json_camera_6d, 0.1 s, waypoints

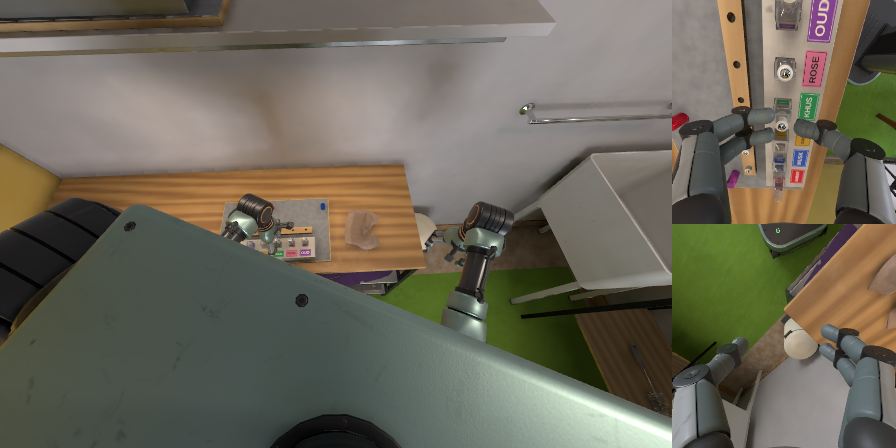R 342 92 735, 0 43 90, -76 -59 28, 80, tips 0 -49 146, 12 48 146, -12 48 146. L -215 62 838, 0 43 90, 5 90 -43, 18, tips 0 19 130, 12 -17 131, -12 -17 130. Base. Head 22 64. Camera 865, 0 -43 -90
{"right": {"position": [0.342, 0.092, 0.735], "rotation": [-0.648, 0.686, -0.329, -0.761, -0.586, 0.277], "gripper": 0.080, "thumb": [0.000, -0.049, 0.146], "index": [0.012, 0.048, 0.146], "middle": [-0.012, 0.048, 0.146]}, "left": {"position": [-0.215, 0.062, 0.838], "rotation": [0.999, -0.049, 0.021, 0.054, 0.902, -0.428], "gripper": 0.018, "thumb": [0.000, 0.019, 0.130], "index": [0.012, -0.017, 0.131], "middle": [-0.012, -0.017, 0.130]}, "base": [0.000, 0.000, 0.000], "head": [0.382, 1.124]}

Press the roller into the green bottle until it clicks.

{"right": {"position": [0.342, 0.092, 0.735], "rotation": [-0.657, 0.678, -0.329, -0.754, -0.595, 0.280], "gripper": 0.080, "thumb": [0.000, -0.049, 0.146], "index": [0.012, 0.048, 0.146], "middle": [-0.012, 0.049, 0.146]}, "left": {"position": [-0.215, 0.059, 0.829], "rotation": [0.998, -0.058, 0.024, 0.063, 0.901, -0.428], "gripper": 0.019, "thumb": [0.000, 0.018, 0.130], "index": [0.012, -0.017, 0.131], "middle": [-0.012, -0.017, 0.131]}, "base": [0.000, 0.000, -0.001], "head": [0.381, 1.124]}
